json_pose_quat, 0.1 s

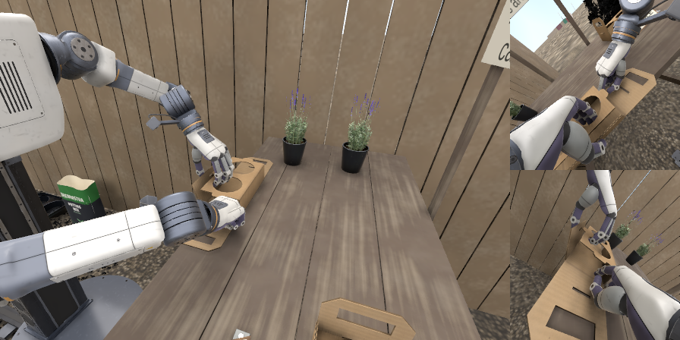R 549 141 811, 2 28 -96, 6 96 28, 0, tips 32 78 95, 29 110 121, 5 40 64, -10 38 59, -22 37 54. L 450 243 875, 0 0 -100, -99 16 0, 33, tips 16 -24 123, 21 -70 124, 4 -73 125, -12 -83 122, -27 -72 109. Base. Camera 782 -271 1241, -32 82 -48, 93 37 2
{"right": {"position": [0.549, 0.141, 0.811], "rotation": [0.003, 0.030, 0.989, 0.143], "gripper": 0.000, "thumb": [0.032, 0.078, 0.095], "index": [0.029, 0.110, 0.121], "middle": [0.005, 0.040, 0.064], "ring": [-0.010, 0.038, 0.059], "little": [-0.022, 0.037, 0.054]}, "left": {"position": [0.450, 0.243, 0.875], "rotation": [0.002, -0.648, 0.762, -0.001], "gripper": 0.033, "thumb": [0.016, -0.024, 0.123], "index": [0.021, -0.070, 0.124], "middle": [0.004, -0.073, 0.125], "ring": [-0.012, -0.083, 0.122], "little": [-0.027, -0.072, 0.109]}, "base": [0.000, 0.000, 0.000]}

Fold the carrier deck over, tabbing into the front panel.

{"right": {"position": [0.549, 0.136, 0.799], "rotation": [0.003, 0.029, 0.992, 0.121], "thumb": [0.032, 0.078, 0.094], "index": [0.026, 0.085, 0.126], "ring": [-0.010, 0.038, 0.058], "little": [-0.022, 0.037, 0.055]}, "left": {"position": [0.455, 0.242, 0.873], "rotation": [0.000, -0.648, 0.762, -0.001], "gripper": 0.011, "thumb": [0.016, -0.031, 0.123], "index": [0.021, -0.065, 0.125], "middle": [0.004, -0.068, 0.125], "ring": [-0.012, -0.082, 0.122], "little": [-0.027, -0.069, 0.109]}}
